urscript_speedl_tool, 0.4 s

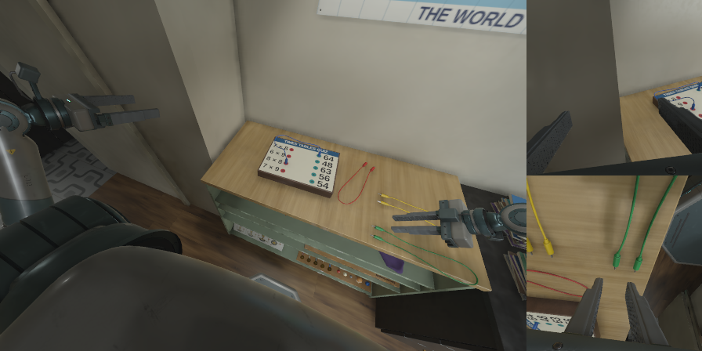R 464 587 232, -52 80 29, -46 2 -89, 34. L -367 296 485, 57 36 74, 80 -4 -60, 128. Base. Camera 1471, 0 80 60, 100 0 0

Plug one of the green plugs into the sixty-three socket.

speedl(in_tool([0.019, 0.001, 0.035, -0.01, 0.00, 0.00]), a=5) # right
rq_move(187) # right
speedl(in_tool([0.000, -0.001, 0.001, 0.00, 0.00, 0.00]), a=5) # left
rq_move(0) # left
set_base([0.000, 0.000, 0.000])
